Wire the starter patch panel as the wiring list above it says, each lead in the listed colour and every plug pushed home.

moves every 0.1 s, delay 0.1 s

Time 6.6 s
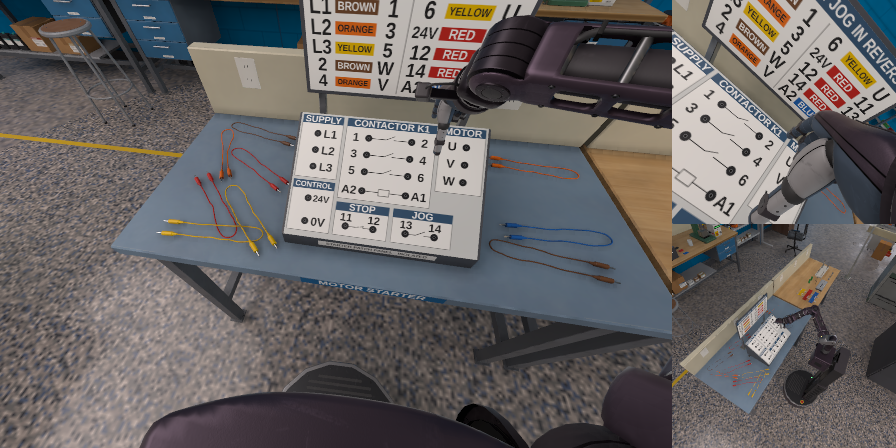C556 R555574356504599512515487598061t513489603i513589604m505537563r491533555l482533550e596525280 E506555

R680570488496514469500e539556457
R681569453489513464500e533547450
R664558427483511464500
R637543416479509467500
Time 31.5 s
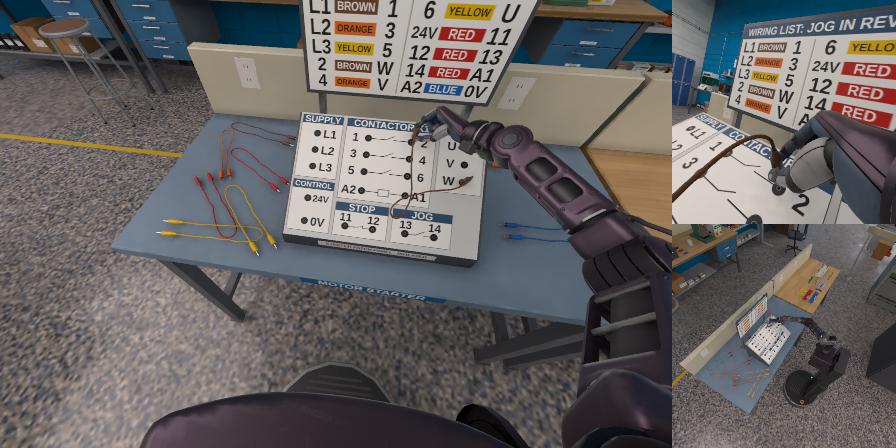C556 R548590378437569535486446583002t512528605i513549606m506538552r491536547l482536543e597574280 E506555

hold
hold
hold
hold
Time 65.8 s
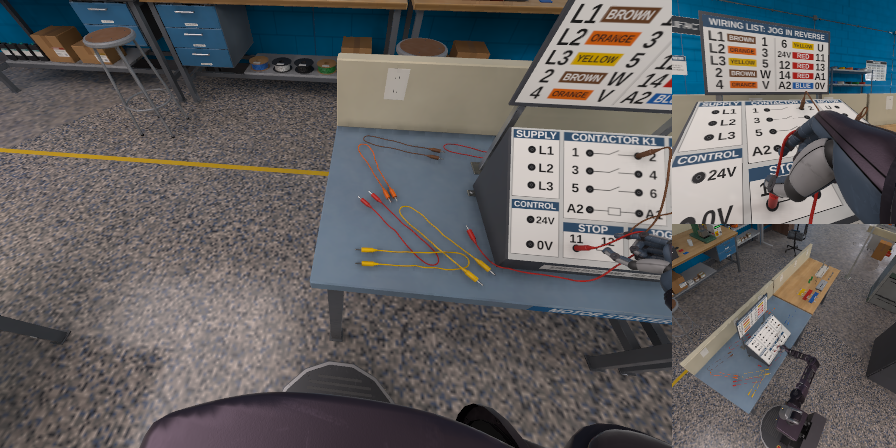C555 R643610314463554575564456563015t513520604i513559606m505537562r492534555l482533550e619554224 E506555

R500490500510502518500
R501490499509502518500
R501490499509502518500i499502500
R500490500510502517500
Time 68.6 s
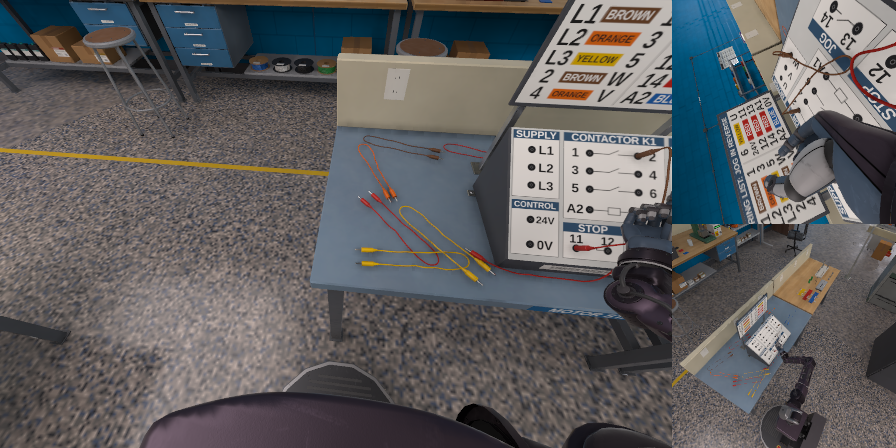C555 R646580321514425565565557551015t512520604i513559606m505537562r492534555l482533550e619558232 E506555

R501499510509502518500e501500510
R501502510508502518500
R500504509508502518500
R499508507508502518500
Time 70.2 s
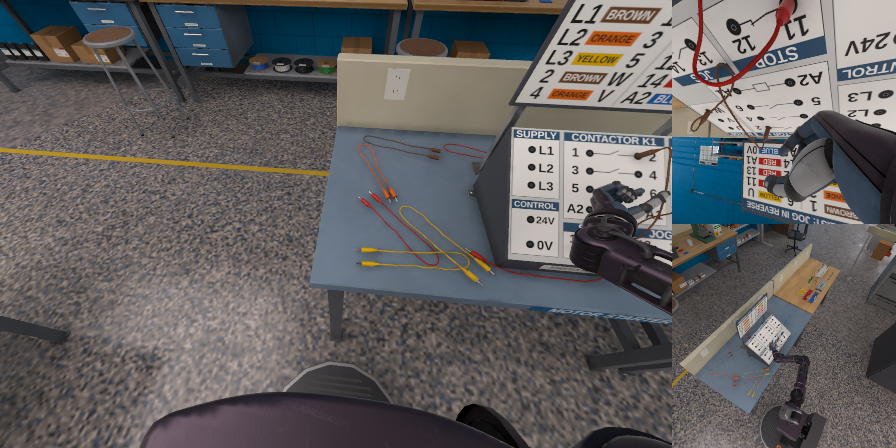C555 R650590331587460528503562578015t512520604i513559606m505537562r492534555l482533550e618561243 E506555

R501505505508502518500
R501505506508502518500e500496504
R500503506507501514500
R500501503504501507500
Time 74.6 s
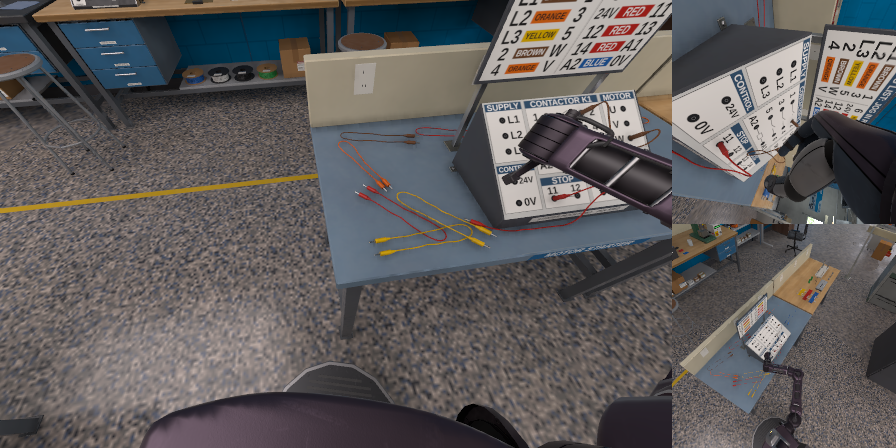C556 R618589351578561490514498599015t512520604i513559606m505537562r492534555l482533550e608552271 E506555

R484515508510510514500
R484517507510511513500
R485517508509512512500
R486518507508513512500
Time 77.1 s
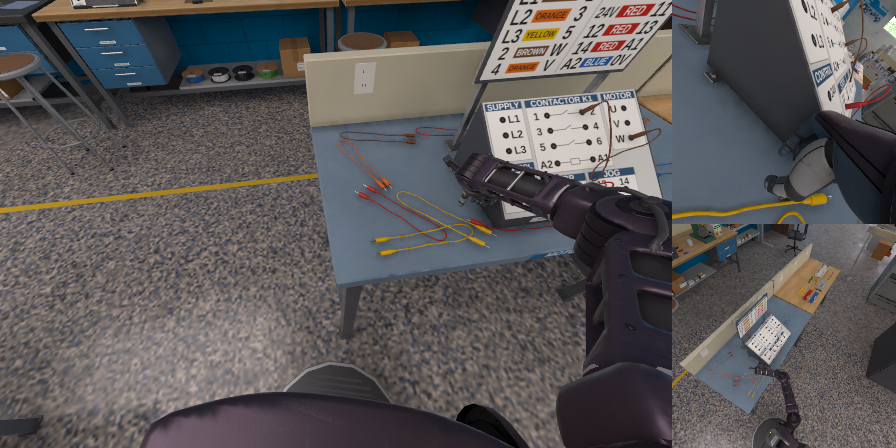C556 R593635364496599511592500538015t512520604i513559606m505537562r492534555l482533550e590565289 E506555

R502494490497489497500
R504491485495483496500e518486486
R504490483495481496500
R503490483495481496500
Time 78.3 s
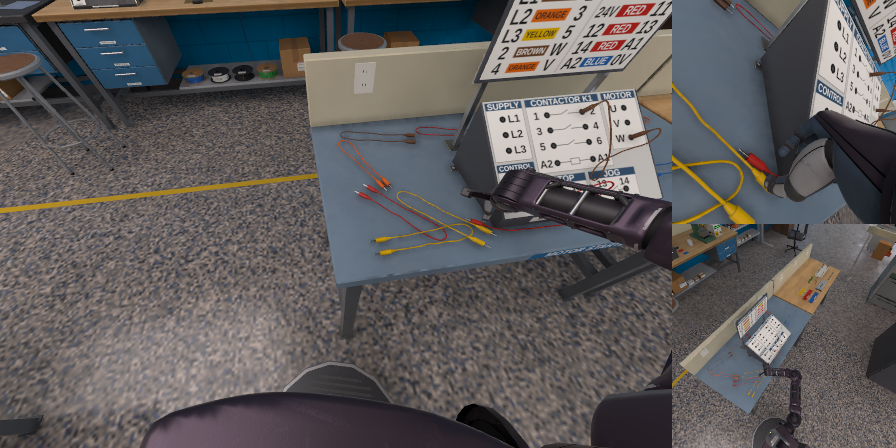C556 R598630348511599495549499587015t512520604i513559606m505537562r492534555l482533550e606557273 E506555

R499509499e499501501
Re499498502
hold
hold
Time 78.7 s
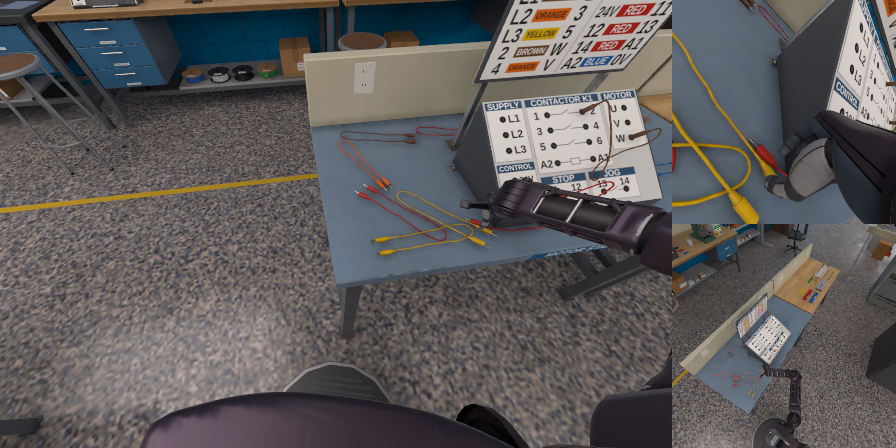C556 R598635347513599494541501591015t512520604i513559606m505537562r492534555l482533550e606558274 E506555

R499500499
hold
hold
R499500499
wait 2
R499499499
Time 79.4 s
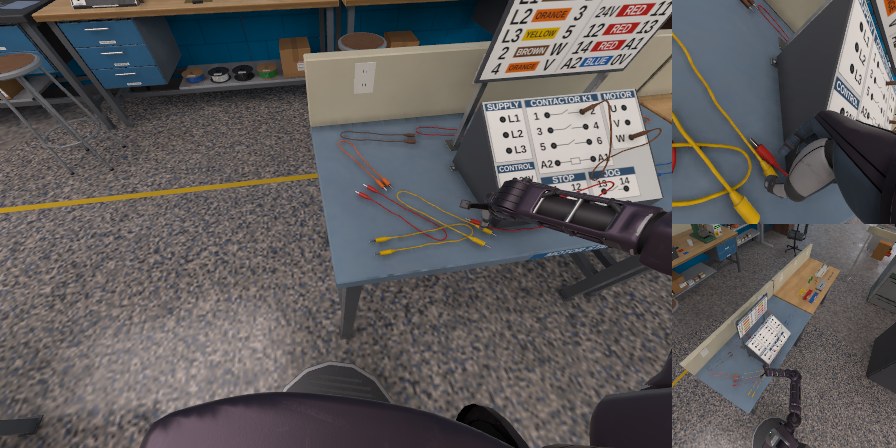C556 R598635347513599494541501591015t512520604i513559606m505537562r492534555l482533550e606558274 E506555

hold
R499500500i500498499
R501505506502501498500t500501500i500499499
R503511512503502496500t501500500i500499500
R503515513503502496500t500505499i500495499m500500499r500500499
R502515510502502497500t500499500i500501500m501500500r500500501
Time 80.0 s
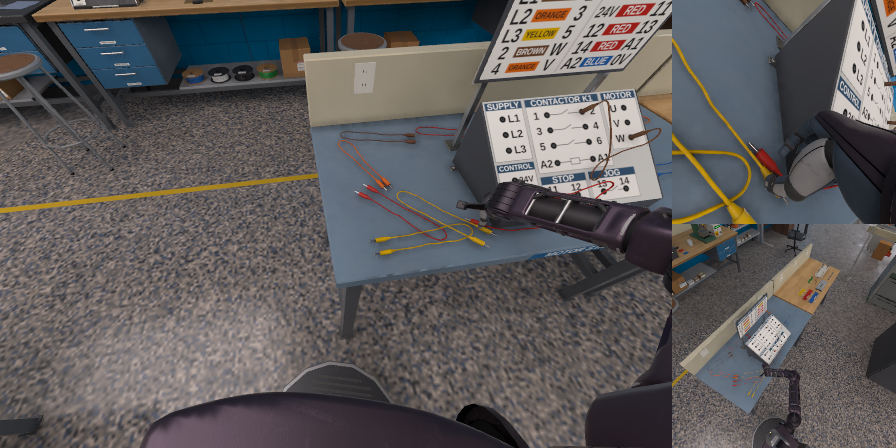C556 R599638350516599496543497590014t513520604i513558605m505537562r492534555l482533550e604559276 E506555

R501514505t500504499i500497499r500500499
R500513501t500498501i500502501m500500501r500500501
R499508499t500504500i500497500m499500500r500500499
Rt501508498i501492498m500500497r500500498l500500498
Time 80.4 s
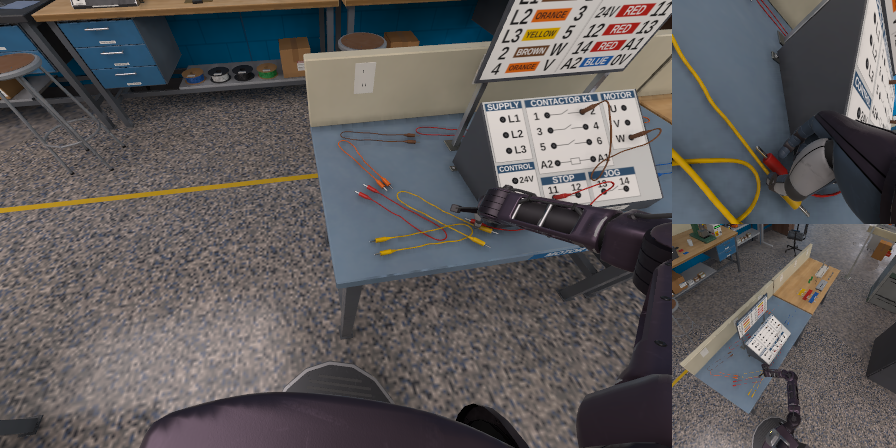C555 R600643353517598497544495590011t512523604i513556605m505536562r492534555l482533550e601564279 E506555

Rt502508498i501490497
R501504500500500499500t502510498i501491498m500500497r500500497l501500498
Ri501493498m500500497l501500498
Rt502509498i501493498r500500498
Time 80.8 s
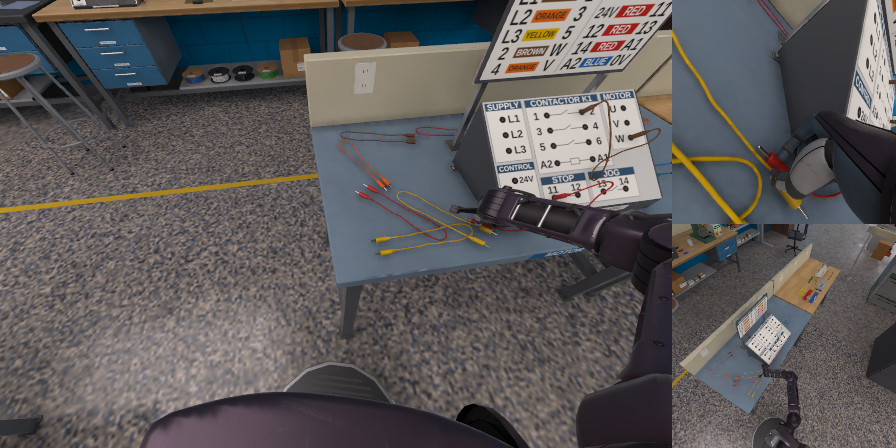C555 R600643353518598497544495590003t512527603i514549604m505536559r492534553l483533548e601564279 E506555

Rt502509498i501492498m500500497r500500498l500500498
R500504499r500500498l500500498
Rt502510497m500500497r500500498
Ri501491497r500500498l500501498
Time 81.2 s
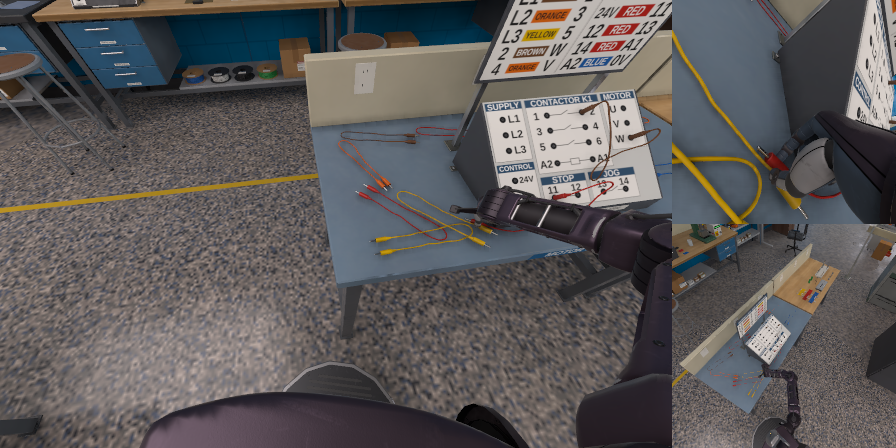C555 R600643353518598497544495590002t512528603i514549604m505537556r492533550l482533545e601564280 E506555

Rr500501498
R500502500t502513496i502488495m500501499
R498494502499501500500t503517495i503484494m500501499l500501499
R494486506499503499500t503517494i503484493r500501499
R485485516498505499500t503518493e486492518
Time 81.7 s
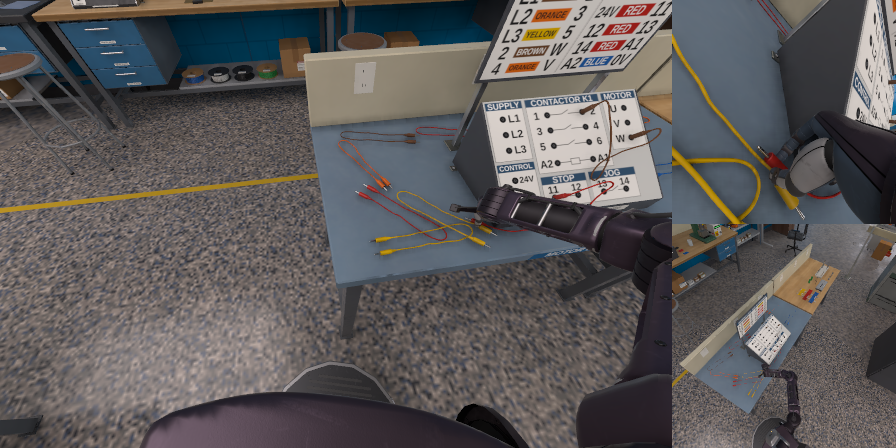C556 R600642353518598496545496589002t512529603i514549604m505537553r492534548l482534543e601564279 E506555

R476490523496507498500t502513496i501489496
R473497527496508497500t501510497i501491497r499501499
R474503525496508498500t501507498i501494498
R483510516497506499500t501508498i501493498
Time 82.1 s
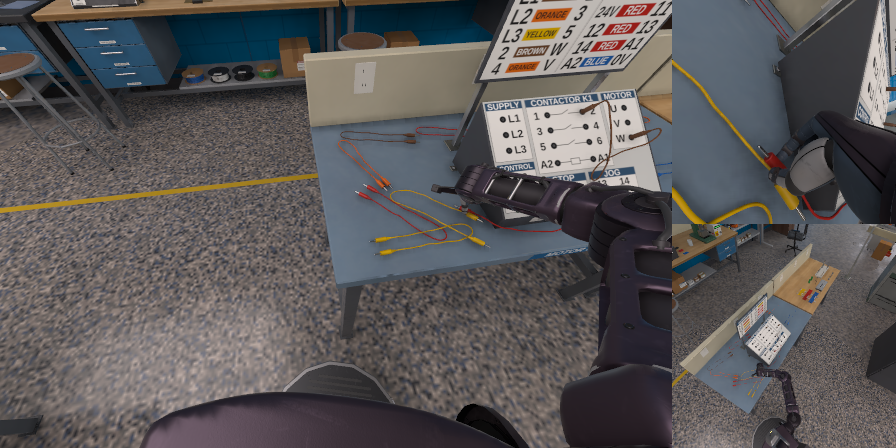C556 R591639362520597490553498585002t512528604i513549604m506538553r492535547l482535543e592563289 E506555

R491514508498504499500r500501500
R497510501
hold
R499502499t502510497i502490497
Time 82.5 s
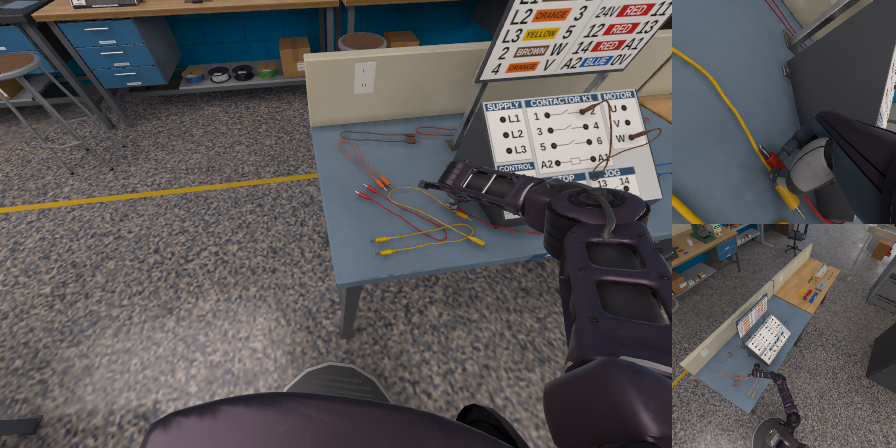C556 R588643365520597486558500582002t512529604i513550605m506538553r491536547l482535543e583567295 E506555

R499502499t502512496i502487495
Rt503514495i503485494
R500501499503500503500t502513496i502486495
R501501498507500509500t503511497i502488496
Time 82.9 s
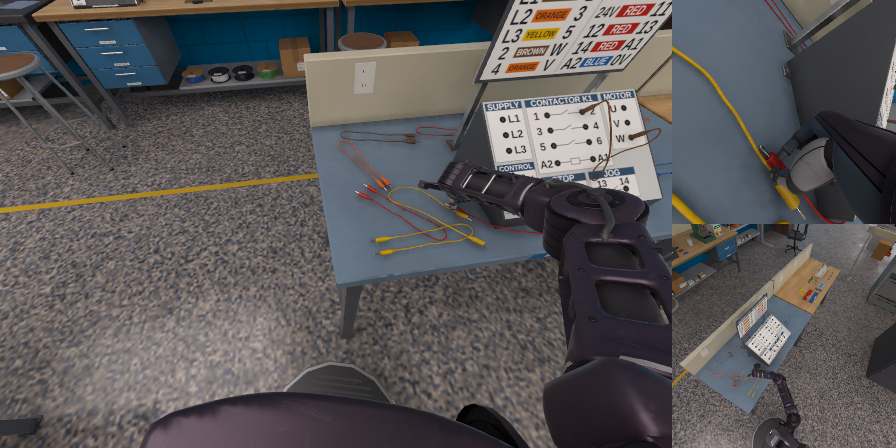C556 R588643365520597486558500582001t511530604i514550605m506538553r491536547l482535543e583567295 E506555

R501501497511500515500t502509498i501491497
R502501496512500517500t502507498i501492497
R502502497512499517500t502506498i501493498
R502502497512499517500i501493498r500500501e520502482
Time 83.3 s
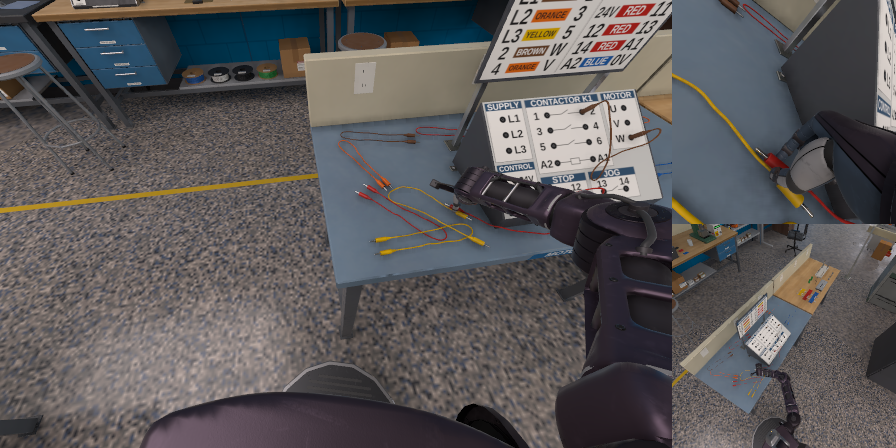C555 R588643365501600500558499581002t511529604i513550605m506538553r491536547l482535543e590567289 E506555

R502502497512500517500t502505499i501494499m500500501r500499501l500500501
R502502497513500517500m500500502r500499501
R502502497513500517500t502504499i501494498r500499501l500500502
R501503497512499517500m500500502r500500502
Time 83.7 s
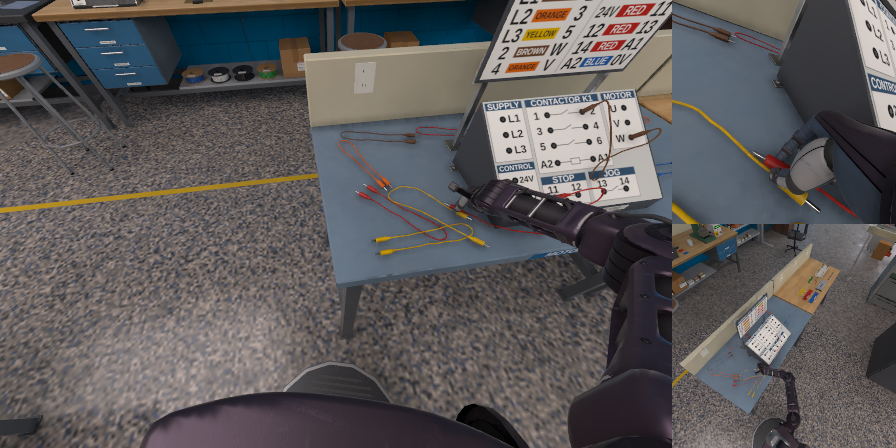C555 R589643365478596517558499581002t512529604i513550606m506537554r492535548l482535544e598568282 E506555

R501504497512499517500l501499501
R501503497513500517500r500500501
R501503497513500517500i501495499m500500501
R501504498512500517500
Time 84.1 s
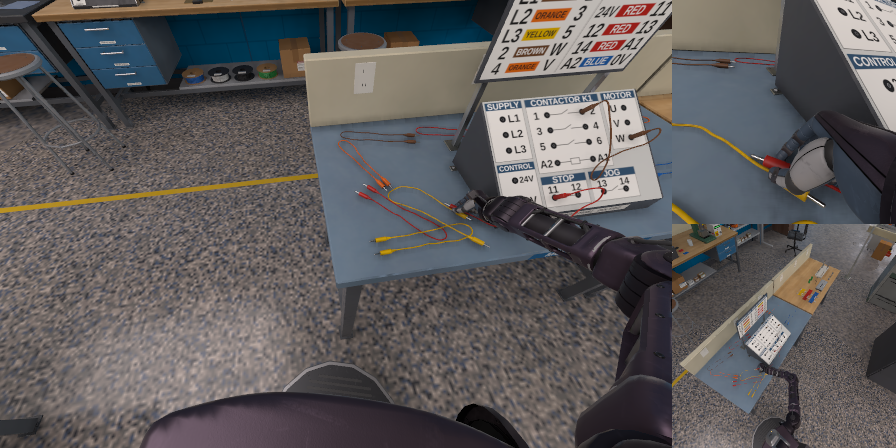C555 R589643365456584532558499581002t513529604i513550605m506537556r492535550l482534545e602573275 E506555

R501504498510500513500
Rr500500501l500500501
R498503500502499502500
hold
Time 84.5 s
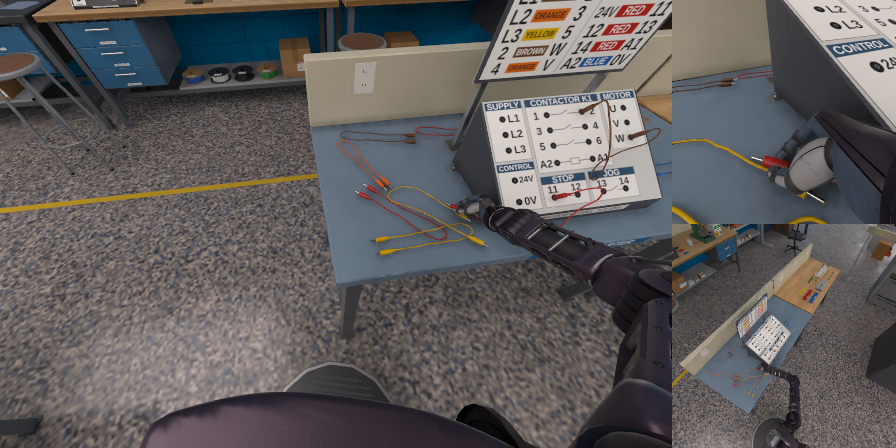C555 R589643365445573540558499581002t514529604i514551606m506537556r492535550l482534546e603578271 E506555

hold
R493491500500499498500t499506499i500492498m500499501
R489480500501499495500t500512497i502486495
R491473497502497490500t502519493i504480491m500500499r500500499l500500499
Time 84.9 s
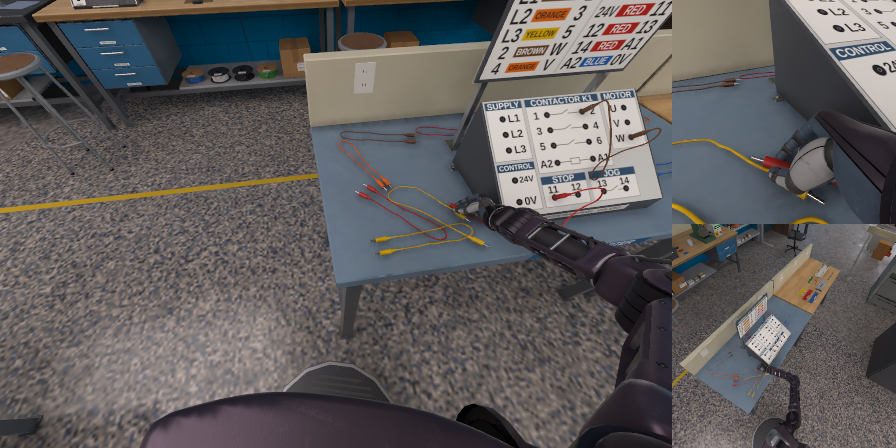C556 R587641364445574540557499582002t513529604i513550606m506537557r492535551l482534546e603577270 E506555

R496473492502495485500t502518493i503482492m500500498r500500498l500501498
R501475489503495482500t502519492i504481491m500500497
R504477488503495481500t501513495i502487495r500501498l500501498
R507479487503494481500t501509497i502491497m500501498r500501498
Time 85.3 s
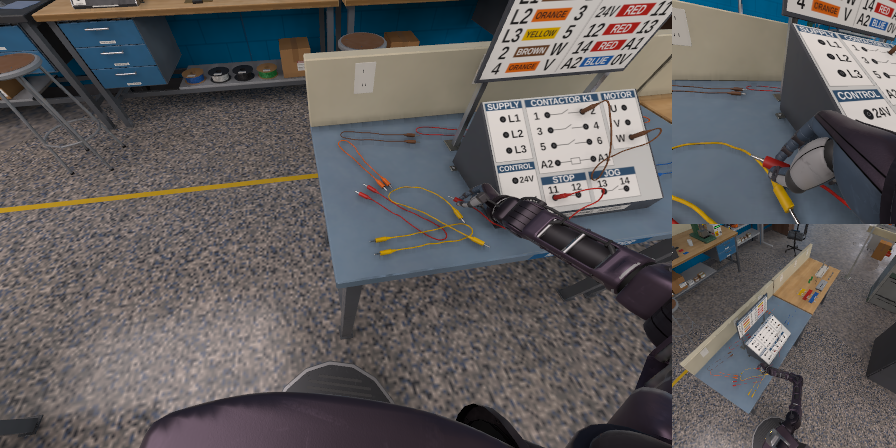C556 R587631361460582540551484585000t513530604i513549605m506537555r492535549l482535544e608575264 E506555

R508481487503494481500
R508483486503495482500m500501499e509488487
R509484485502495482500
R510484485502495482500
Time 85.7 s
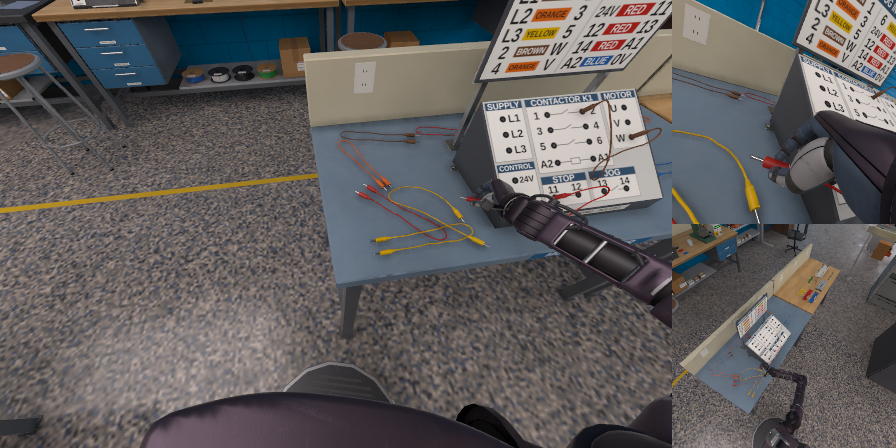C556 R592624356479589541538469587002t513529604i514549605m506538553r492536547l481535543e612571258 E506555

R511484485502494481500
R511484486503494481500
R512485487503495481500
R513485488502497482500
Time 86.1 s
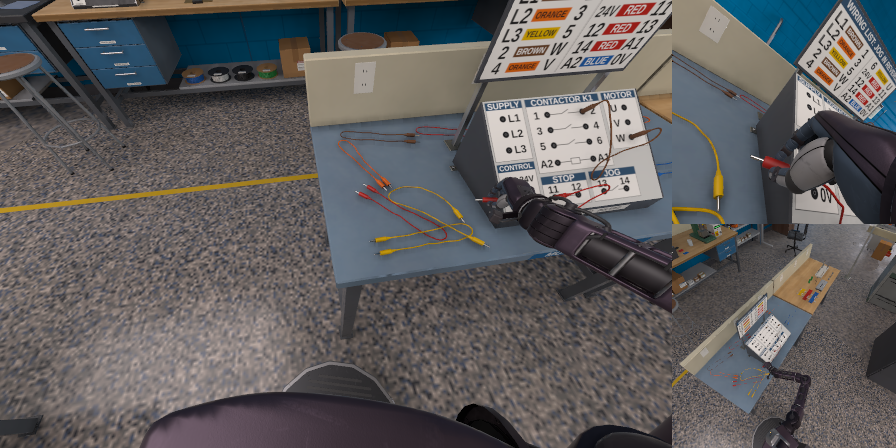C556 R597618351500590544521457588002t513529604i514549605m506538553r492536547l481535543e615566252 E506555

R513485490502499482500
R514485492502501481500
R515486495502504481500
R516486499501505482500
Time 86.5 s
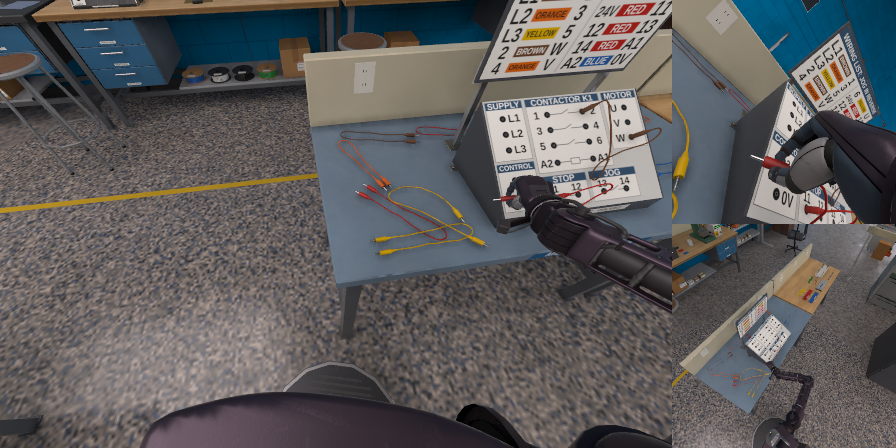C555 R604611347523585546508451587002t513529604i514549605m506538553r492536547l481535543e616564247 E506555

R516487503501505482500
R515489508502505481500
R515492512502506481500
R514495515502506481500e494505519
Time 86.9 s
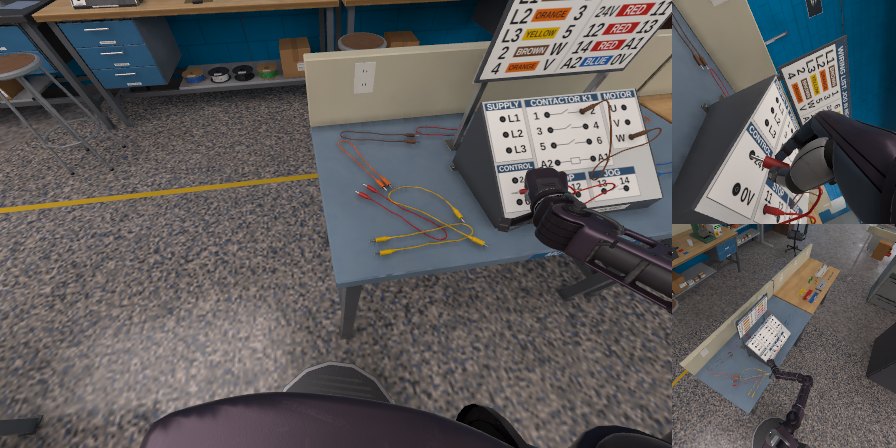C555 R612606349548575546501447585002t513529604i514549605m506538553r492536547l481535543e616564249 E506555

R513497517502506481500
R512499519502505481500
R510503520502505481500t502511497i501490496
R509508520502506481500
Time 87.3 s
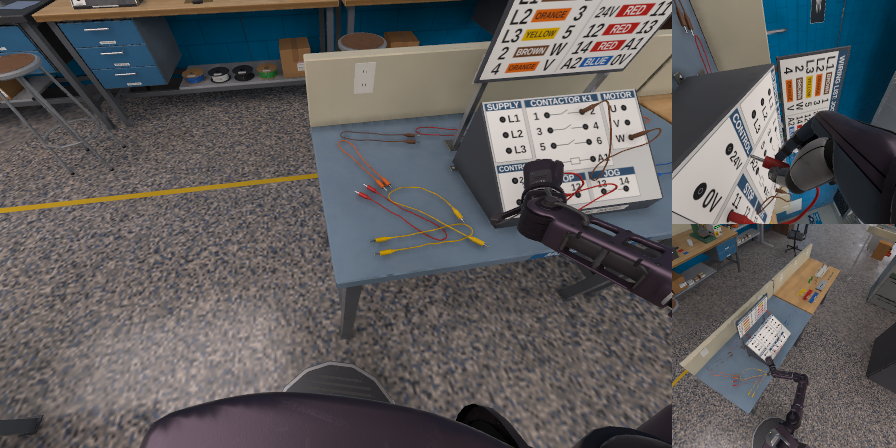C556 R619605356569558543494445584002t513529604i514549605m506538553r492536547l481535543e613567257 E506555

R506512519502506482500
R503517517501504485500
R500518514501503489500t502512496i502487496
R499512508501502494500t502510497i502489497
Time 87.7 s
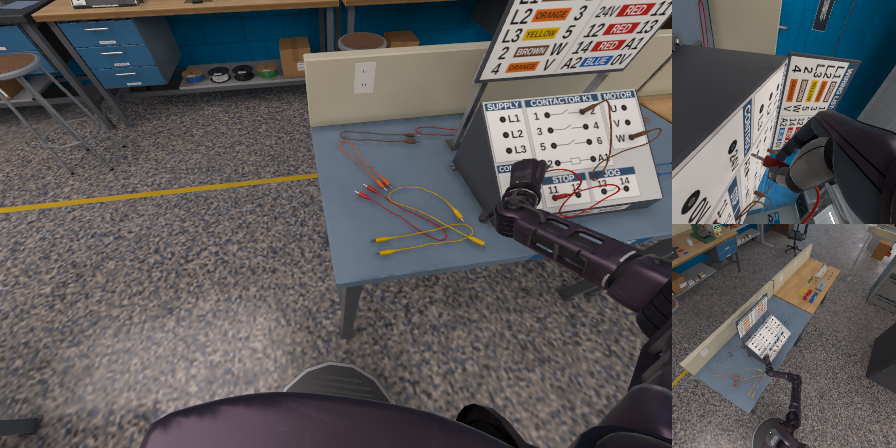C556 R622610364583540539487446583002t513529604i513549605m506538553r492536547l481535543e606574267 E506555

R498504503t501509497i501490497
hold
hold
hold
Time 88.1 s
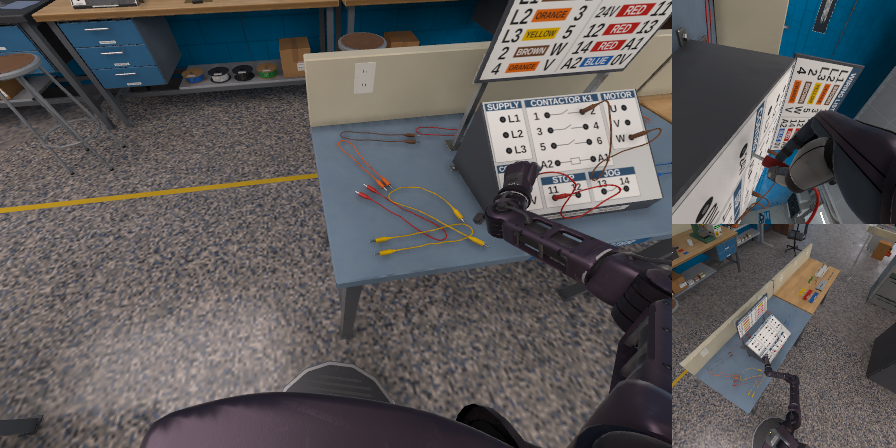C556 R621613365585536538486446583002t514529604i513549606m506538553r492536547l481535543e603578270 E506555

hold
hold
R499498499
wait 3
R498499500496500499500
R497499501493500499500
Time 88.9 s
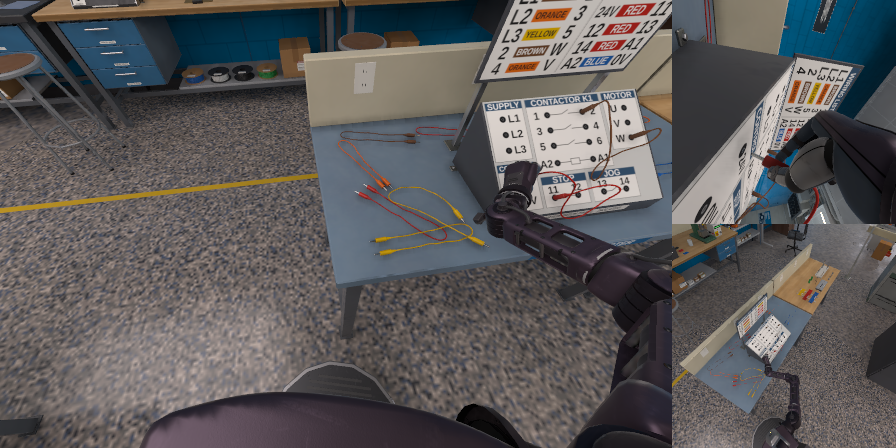C556 R621612365585537538486446583002t514529604i513549606m506538553r492536547l481535543e603577270 E506555

R497500501494500499500
R498501501
R499503502
R499504502
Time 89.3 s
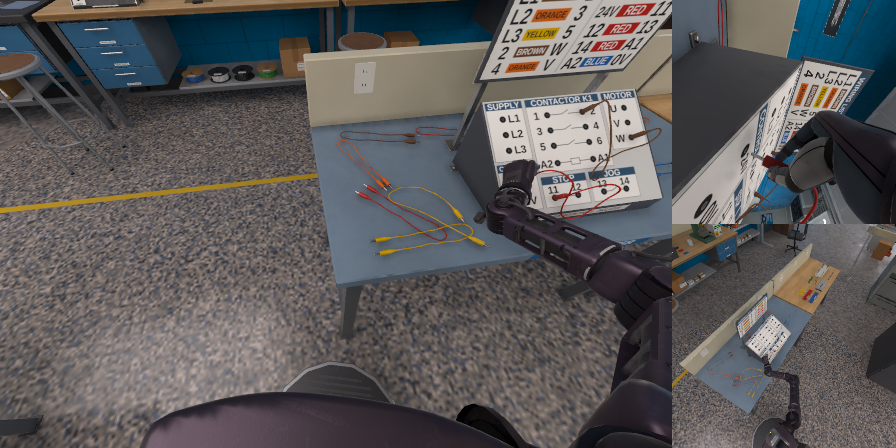C556 R621613366585538536485452586002t514529604i513549606m506538553r492536547l481535543e603577271 E506555

R498505502
R498504502
R498502502
Rt499509497
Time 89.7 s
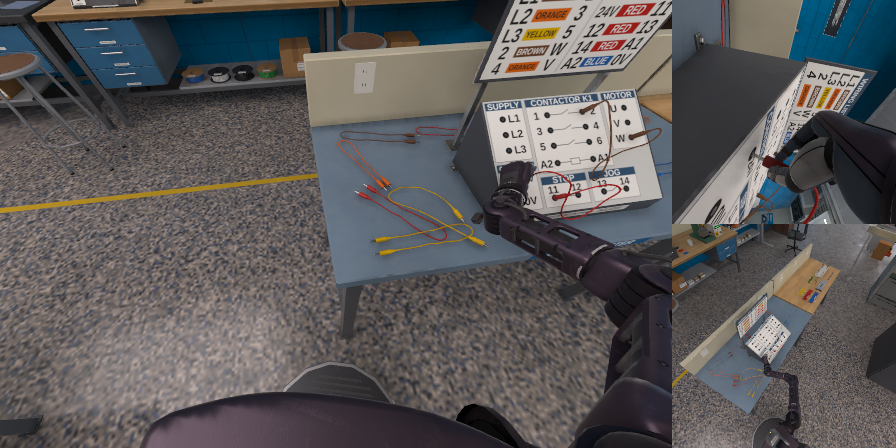C556 R621615367585538536485452586002t514529604i513549606m506538553r492536547l481535543e602578272 E506555

hold
R499499499
hold
R499500499
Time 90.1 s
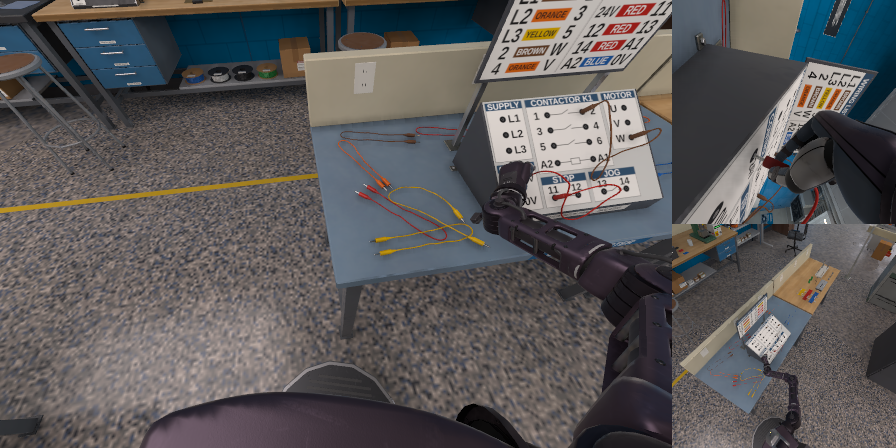C556 R621615367585538536485452586002t513529604i513549606m506538553r492536547l481535543e601578272 E506555

R499501500
R499503501
R498504501
R498504501
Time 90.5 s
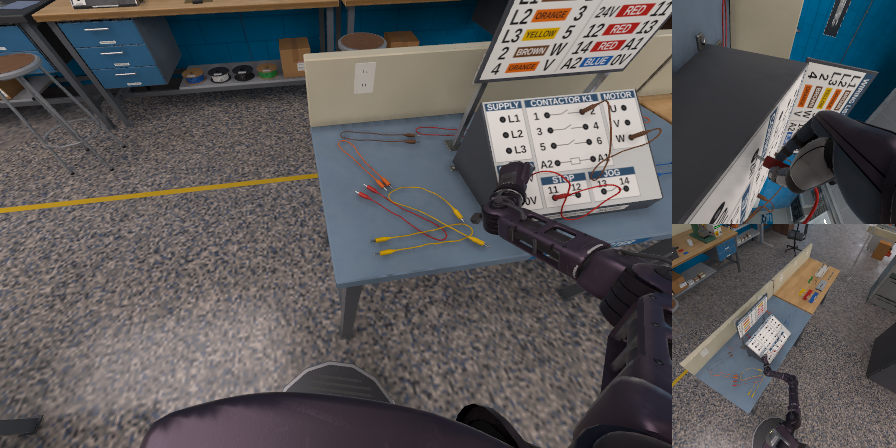C556 R621616368585538536485452586002t512529604i513549606m506538553r492536547l481535543e601578273 E506555

R499504502t501511496i502488495
R500504502t502513495i503486494
Rt502515495i503484493
Rt502517494i503482492
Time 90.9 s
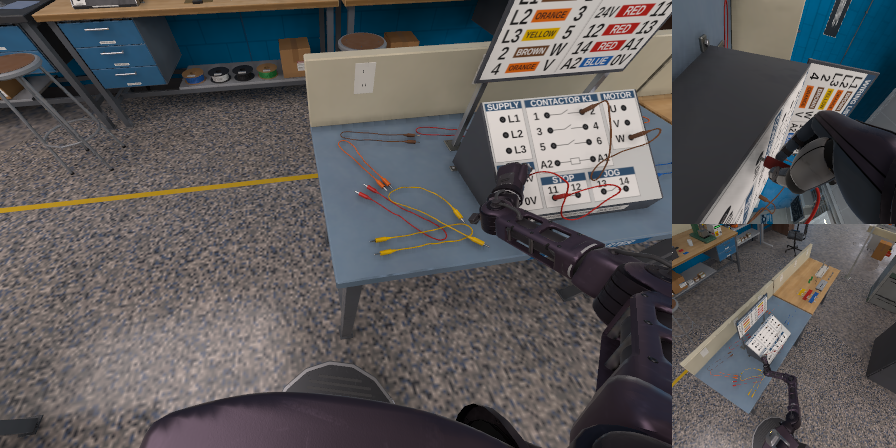C556 R621617368585538536485452586001t512530604i513549605m506538553r492536547l481535543e600579274 E506555

Rt503519493i503480491
Ri503479490
Ri501479490
hold
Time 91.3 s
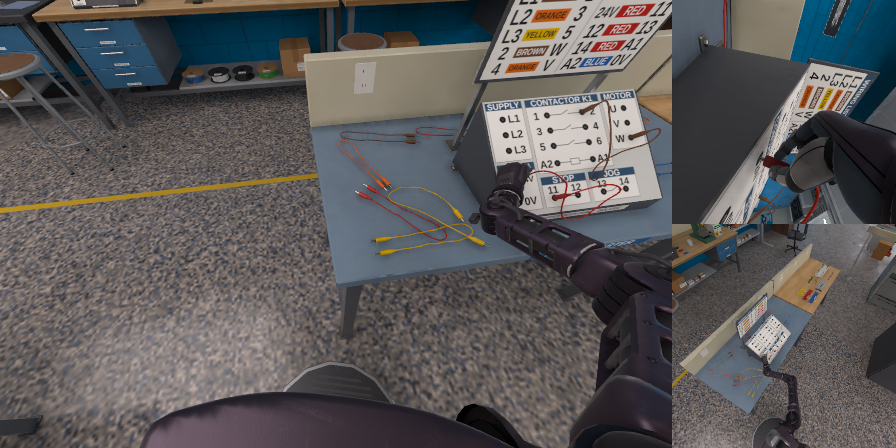C555 R621617369585538536485451586001t513530604i514549605m506538553r492536547l481535543e600579274 E506555

hold
R499499499t503515495i503484494
R499498499t501505498i501495498
R499497499t500499500i500501500
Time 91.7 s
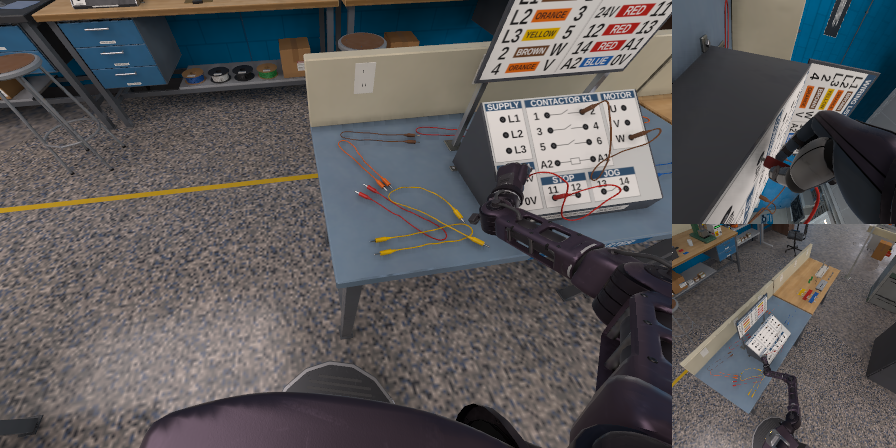C556 R620617368585538536485452586001t512530604i514549605m506538553r492536547l481535543e600579274 E506555

R500496498500499501500t499497500i499503500
R501492496499496507500t499496500i499505500e511489492
R502488493499492513500t500491500i499509500m500498503r500500501l500500501e518482484
R503486492499490517500t501493500i500507500m500499503r500497503l501498503
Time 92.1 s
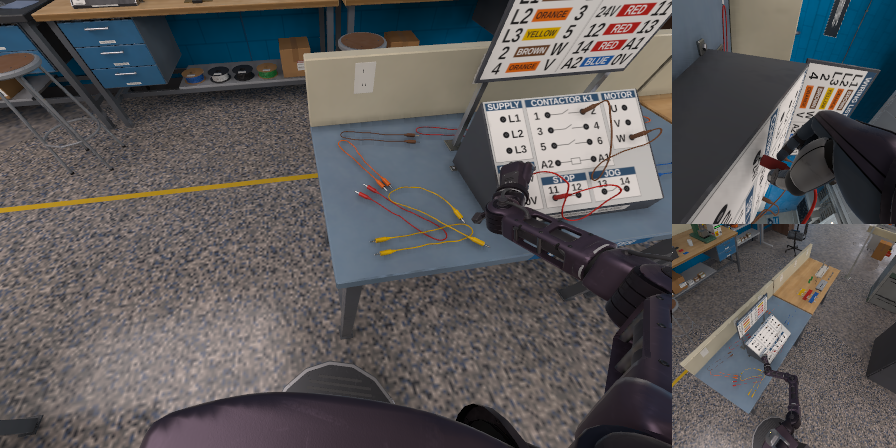C556 R621615367581544538485452586007t512526604i513553605m506538553r492536547l481535543e602577272 E506555

R503487491499490518500i500504500m500499506r500498505l501498505
R503489493499490518500t500499500m500500505r500499503l500499502
R503493493499489518500m499500505r500500502l500500501
R503496494499489518500m500500502r500500502l500500501
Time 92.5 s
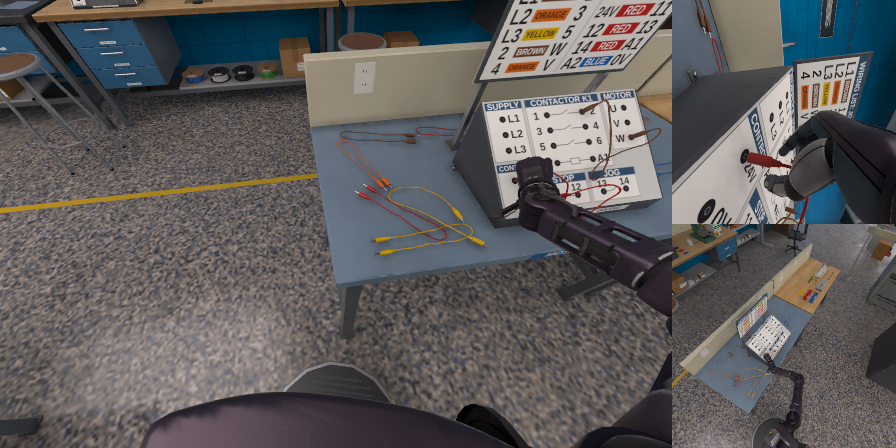C556 R622612365562562548485449585015t513520604i513559605m506536559r492534552l482533547e609570264 E506555

R503499494499490518500m500500502
R503500495499490518500r500500502
R502502494499490518500r500500502l500500501
R503502494499490517500l500500501
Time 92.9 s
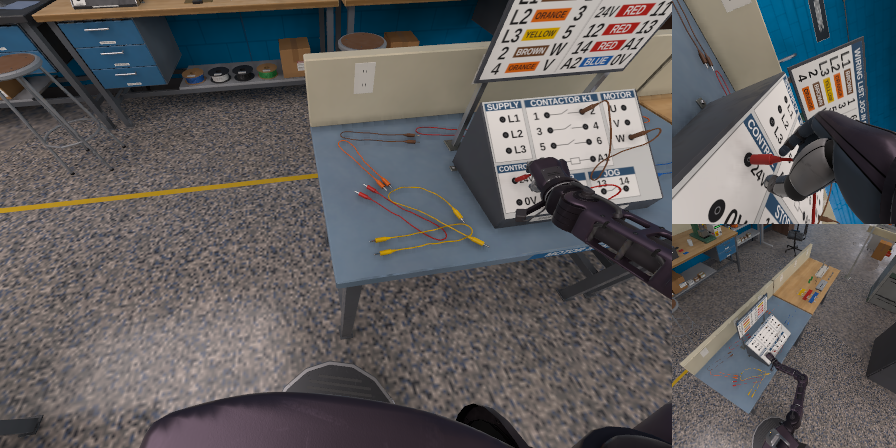C556 R623612363537576554486447584015t512520604i513559605m506536562r492534554l482533548e613567258 E506555

R502502495499490516500l500500501
R501502497499493511500l501500501
R499504500
R498506503i500499500
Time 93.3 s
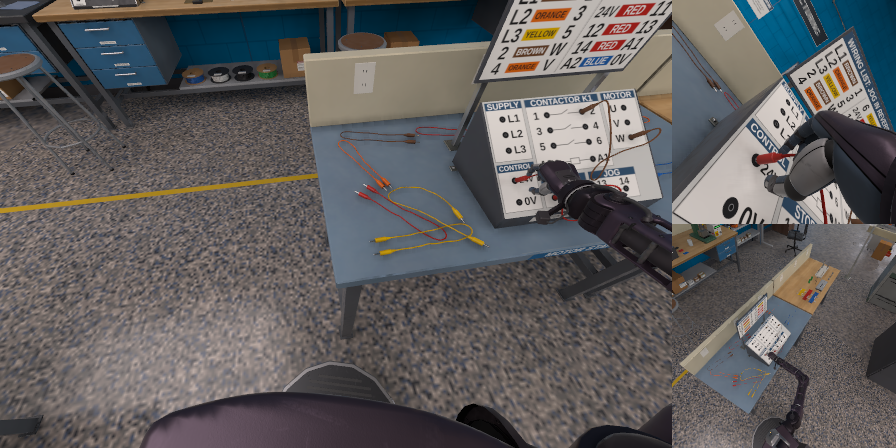C556 R623613362515582555487446583015t512520604i513560605m506536562r492534555l482533549e613567256 E506555

R498509505
R498512506i500498500
R497515507500500500500
R498514507m499501501
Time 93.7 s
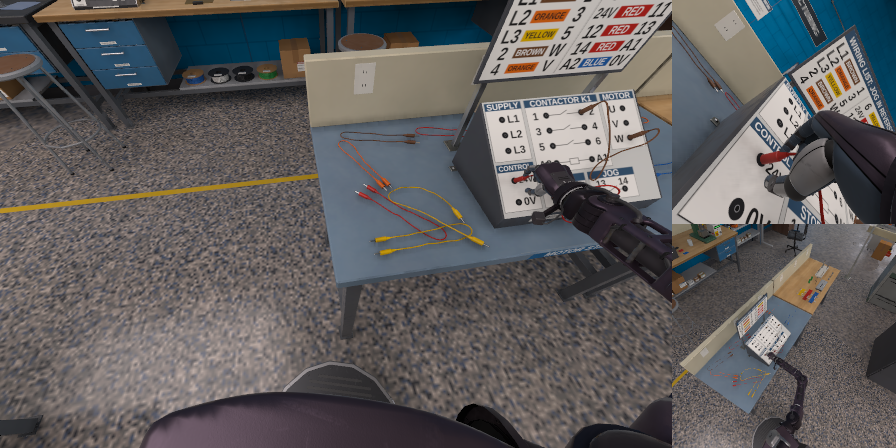C555 R623616364515581556487445583016t512520604i512560605m506536562r492534555l482533550e612570259 E506555

R499511504
R499507502i501497500
R500502501
R500499500
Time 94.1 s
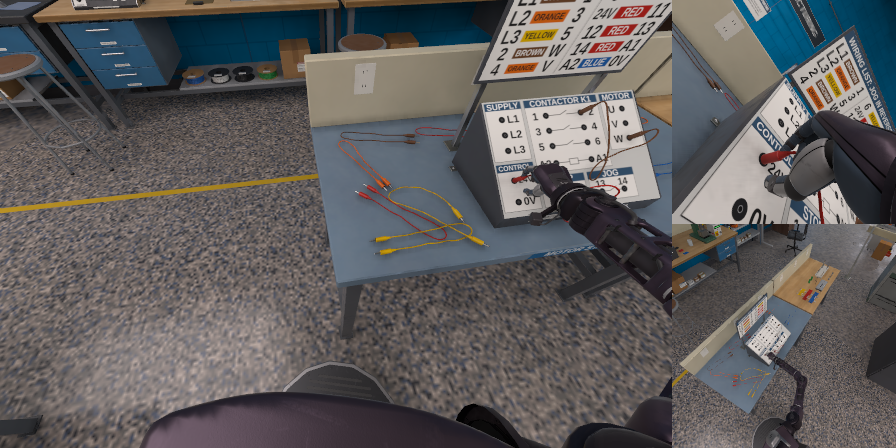C555 R623616364515581557487444582016t512520604i512561605m505537562r492534555l482533550e612573259 E506555

R499496501i501496500
R498493505i501496500
R497491509m501500500
R497494507i500499500
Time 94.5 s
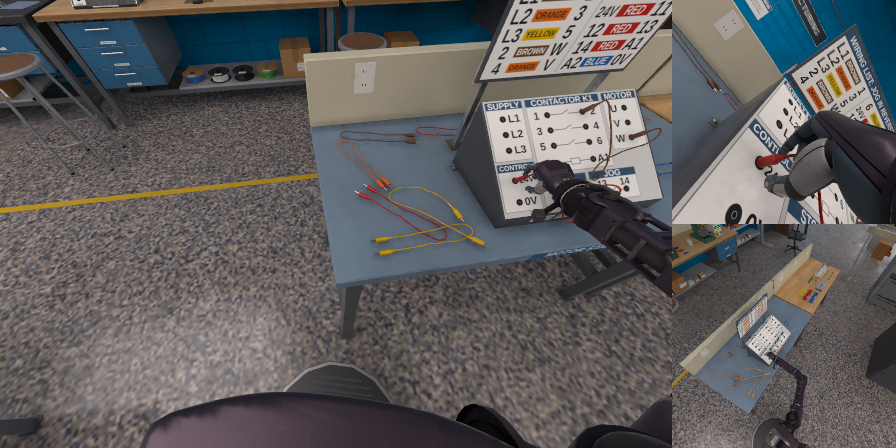C556 R622614365515582556487446583014t512520604i513557605m505537562r492534555l482533550e612569258 E506555

R498497503i499502500
hold
hold
hold
R496487491500498499500
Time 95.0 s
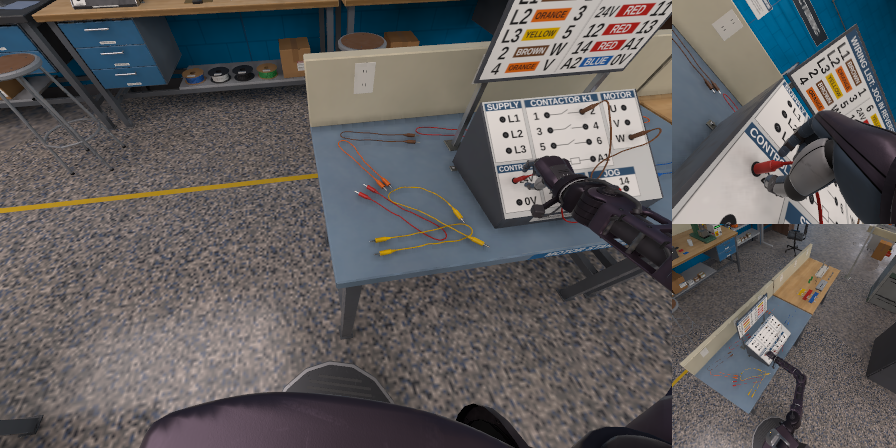C556 R622614366515582556487446583015t512520604i513558605m506537562r492534555l482533550e611568260 E506555

R492477483500495498500
R487475478500489495500
R483480478500484493500
R479484480500481493500
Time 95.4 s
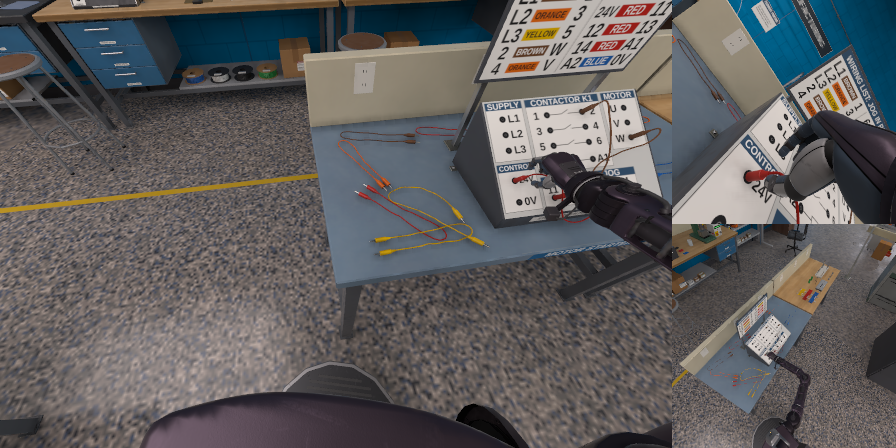C555 R619606360513581557476447581015t512520604i513558605m506537562r492534555l482533550e615562255 E506555

R476488482501481493500
R474490483501481492500
R473491483500481492500
R473493483500480492500
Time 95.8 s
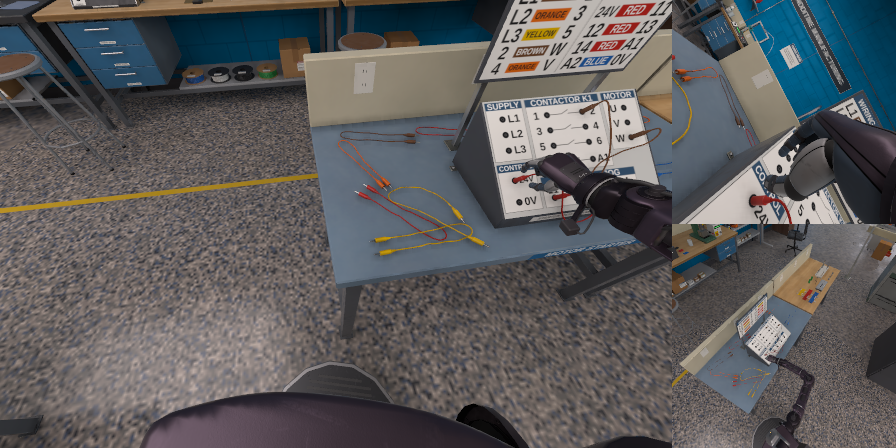C556 R609601352506579561450450571015t512520604i513558605m506537562r492534555l482533550e617558248 E506555

R472494484500480493500
R472496484500481493500
R472497484500481492500
R471498484500481492500
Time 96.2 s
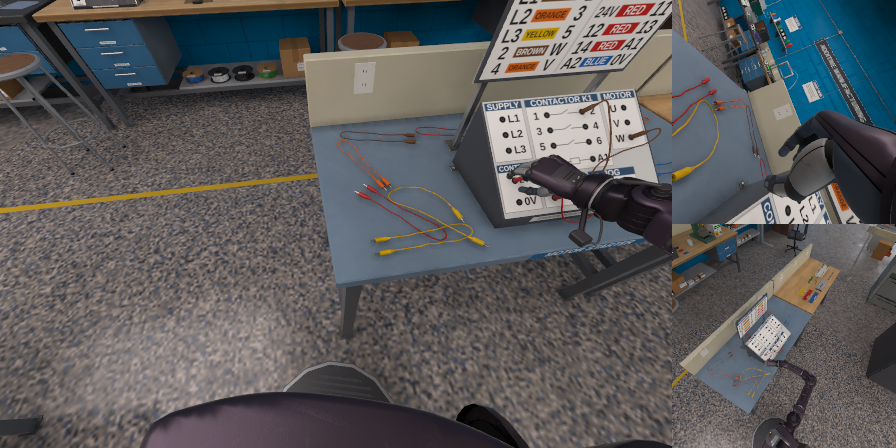C556 R598599346498579562428456554015t512520604i513558605m506537562r492534555l482533550e618556244 E506555

R471499485500481493500
R471500485500481493500
R472501485501481493500
R472503485501481492500
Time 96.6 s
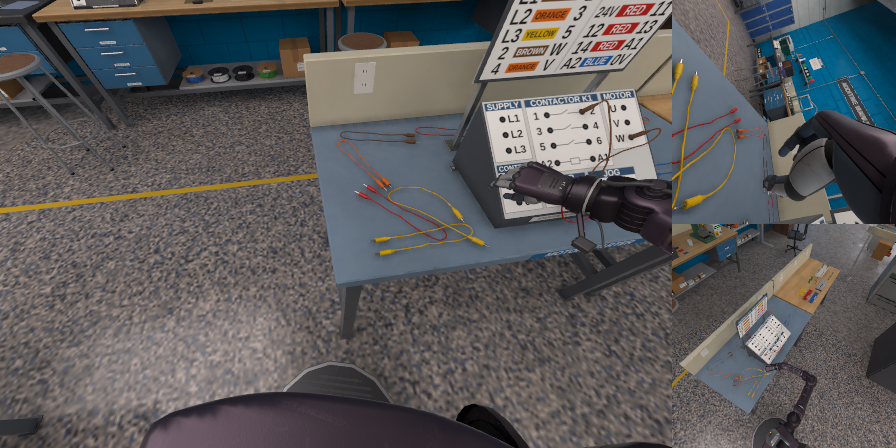C556 R587599339490579561412465532015t512520604i513558605m506537562r492534555l482533550e618555244 E506555

R471505485500481492500
R471505485500481492500
R472506486500481492500
R472508485500481493500
